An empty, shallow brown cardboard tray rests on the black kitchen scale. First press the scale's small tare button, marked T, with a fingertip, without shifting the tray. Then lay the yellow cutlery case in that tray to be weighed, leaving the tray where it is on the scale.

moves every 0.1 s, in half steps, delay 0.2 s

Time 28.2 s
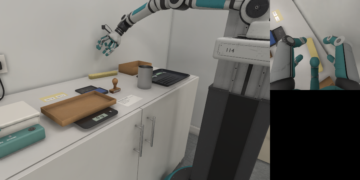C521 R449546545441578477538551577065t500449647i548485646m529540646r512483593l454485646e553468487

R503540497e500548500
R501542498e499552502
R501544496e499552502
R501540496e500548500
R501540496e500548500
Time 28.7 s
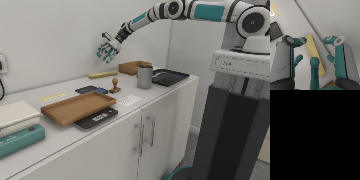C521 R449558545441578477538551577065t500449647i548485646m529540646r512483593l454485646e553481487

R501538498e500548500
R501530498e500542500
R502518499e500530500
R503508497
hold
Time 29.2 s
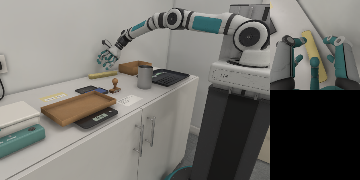C521 R449569545441578477538551577065t500449647i548485646m529540646r512483593l454485646e553492487

hold
hold
hold
R500516492
R500532485
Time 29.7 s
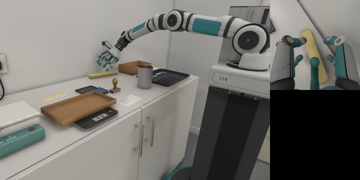C521 R449570545441578477538551577065t500449647i548485646m529540646r512483593l454485646e553493487

R500544485
R500542492
R501532496
R501518498
R503508497
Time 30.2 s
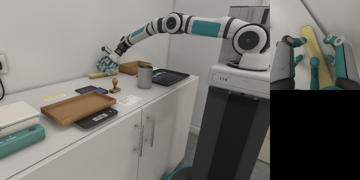C521 R449579543442578477538551577065t500449647i548485646m529540646r512483593l454485646e552496487

hold
hold
hold
R501500498m494491500l510503500
Rm496494502l507502502
Rm496494502l507502502
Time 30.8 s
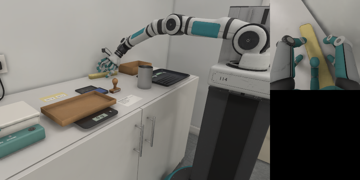C521 R449581543441578477538551577065t500449647i548485646m529540646r512483593l454485646e552498487

Rm496494502l507502502
Rm496494502l507502502
Rm496494502l507502502
Rm496494501l507502501
Rm495493500l509503500
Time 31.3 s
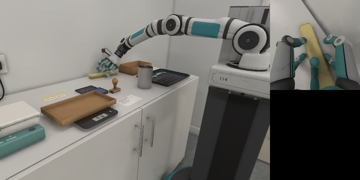C521 R449581543441578477538551577057t500449647i548485646m522531649r512483593l464488649e552498487

Rm494492499l510503499
Rm493491498l511504498
Rm492491498l512505497
Rm491491497
R503494497
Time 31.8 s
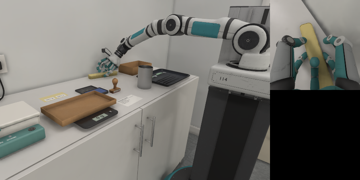C521 R449581543441578477538551577052t500449647i548485646m518524651r512483593l472490651e552498487

R506484493l510506496
R509468490
R512446485l511507496
R517428478
R521412468
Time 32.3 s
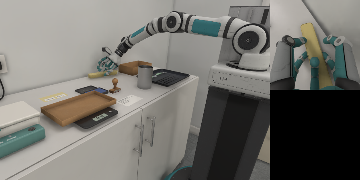C521 R450578542441578477538551577051t500449647i548485646m518523652r512483593l473489652e553493487

R524404459500498500500
R521406446500496500500
R517416430498494499500
R509434413499492498500
R504450402501492498500
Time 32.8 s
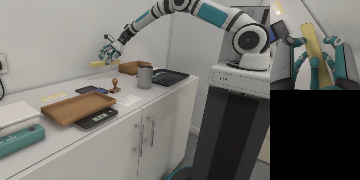C521 R455558535441577477537551578051t500449647i548485646m518523652r512483593l473489652e558468480

R498470394500492500500
R495484391498492499500
R493494390498492499500
R491496390500492500500
R491498390500494500500
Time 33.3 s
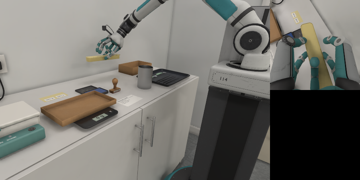C521 R456545510443578474532551580051t500449647i548485646m518523652r512483593l473489652e562450466

R491498390500494500500
R493498390500492500500
R493498390498492499500
R493498390498494499500
R493498390500494500500
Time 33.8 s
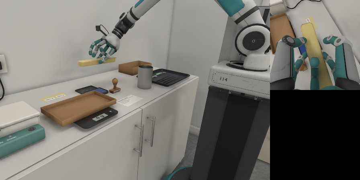C521 R453545478445578470527551582051t500449647i548485646m518523652r512483593l473489652e563441453

R493496390500492500500
R493498390500492500500
R492504392500494500500
R492510392498494499500
R494520395498492501500
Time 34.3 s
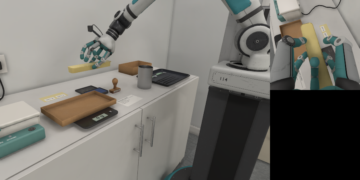C521 R451545449447578467522551583051t500449647i548485646m518523652r512483593l473489652e563437442

R496534399499492502500
R498548410500494500500
R498558425500496500500
R500556446
R503546468
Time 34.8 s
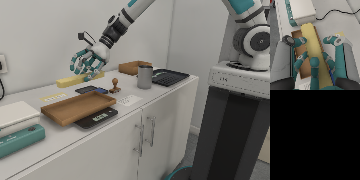C521 R449552421449578463517551584051t500449647i548485646m518523652r512483593l473489652e558439432

R502530484
R503516490
hold
R504500499
hold
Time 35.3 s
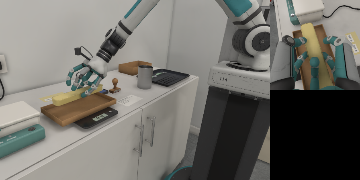C521 R448564412449578463516551585051t500449647i548485646m518523652r512483593l473489652e553443429

hold
hold
hold
R501496502
R503496503
hold
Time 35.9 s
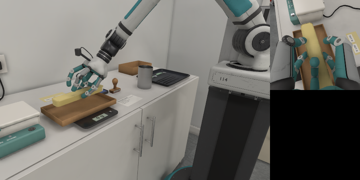C521 R449564412449578463516551584051t500449647i548485646m518523652r512483593l473489652e553443429

hold
hold
R503508503
R505520505498500501500
R507532506497500503500
R507536506497500503500
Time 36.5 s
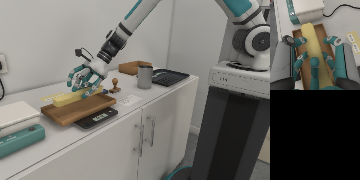C521 R449565413449578463516551584051t500449647i548485646m518523652r512483593l473489652e552444429

R505532504
R503522503
R504516501
R502514501
hold
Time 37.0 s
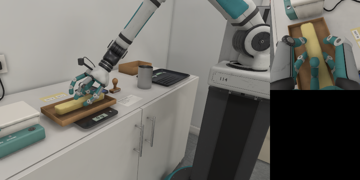C521 R450574414448576461515553583051t500449647i548485646m518523652r512483593l473489652e548448431

hold
R504498499
hold
Rm506508501l491497501
Rm504506499l493498499
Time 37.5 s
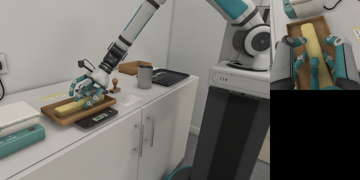C521 R450576414448576461515553583051t500449647i548485646m518523652r512483593l473489652e547449431

Rm503507499l493499499
Rm504506499l493499499
Rm504506498l493499498
Rm504506498l493499498
Rm504506498l493498498
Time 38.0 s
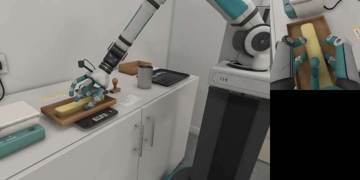C521 R450576414448576461515553583058t500449647i548485646m523531651r512483593l465488651e547449431

Rm503505498l493498498
Rm502503498l496499498
hold
Rl499500499
hold
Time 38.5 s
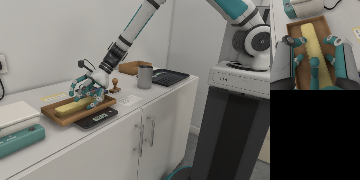C521 R450576414448576461515553583063t500449647i548485646m527538647r512483593l456486647e547449431

hold
R502482501
R504462501
R507438504
R512422508
R522410517
R531408523
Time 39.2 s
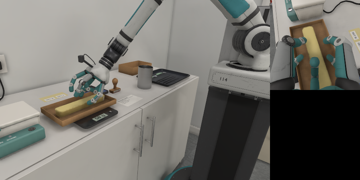C521 R450569414448576461515553583063t500449647i548485646m528538647r512483593l456486647e551445431

R535418524
R535432524
R528452520
R520468512
R511484505
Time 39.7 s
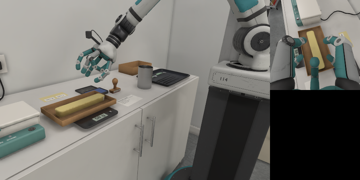C521 R457547420448576461515553583063t500449647i548485646m528538647r512483593l456486647e566433431

hold
hold
hold
hold
Rt500503500i498501500r494509520l499500500
Rt500500499i501500500m502503500r471540549l496499500
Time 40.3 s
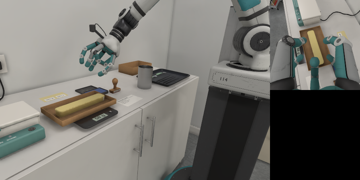C521 R460543421448576461515553583063t500449647i548485646m528538647r512483593l456486647e570431432

Rt500496500i504498500m504506500r458558549l493498500
Rt500491500i508497500m506508500r462553531l490497500
R502498501t500489500i510496500m507509500r478531510l489496500
Rt500489500i511497501m507510500r485521502l489496500
Rt500489500i511497500m507510500r489516500l489496500
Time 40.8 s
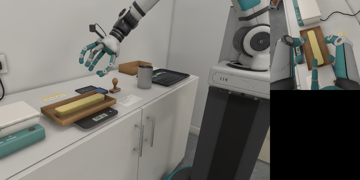C521 R460543421448576461515553583072t500448647i549484646m530542647r483523643l451484647e570431432

Rt500489500i511497500m507510500r490514500l489496500
Rt500490499i511496499m507509499r492512499l489497499
Rt500489499i511496499m507509499r493510499l489497499
Rt500489500i511496500m507509500r493510500l489497500
Rt500490500i511497500m507509500r493509500l490497500
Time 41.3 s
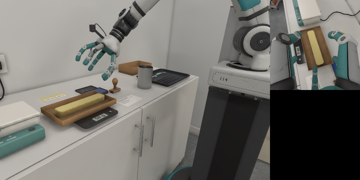C521 R460543421448576461515553583126t500428647i567478647m542558647r458557647l433478647e570431432

Rt500490500i510497500m505507500r493509499l490497500
Rt500493500i507498500m504506500r496506500l493497500
Rr498503500
Rt500498500
hold
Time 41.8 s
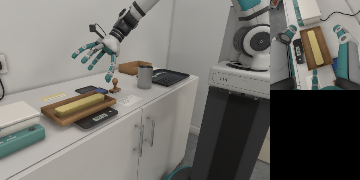C521 R460543421448576461515553583158t500413646i583473646m551570647r448571646l417473646e570431432

hold
hold
hold
hold
hold
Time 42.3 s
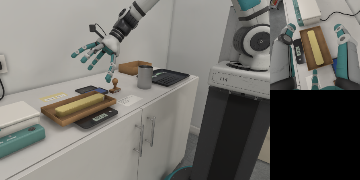C521 R460543421448576461515553583158t500410646i585472647m553573647r447573647l415472647e570431432

hold
hold
hold
hold
hold
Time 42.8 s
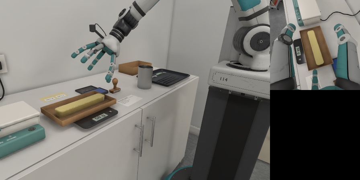C521 R460543421448576461515553583158t500410646i585472647m553573647r447573647l415472647e570431432

done
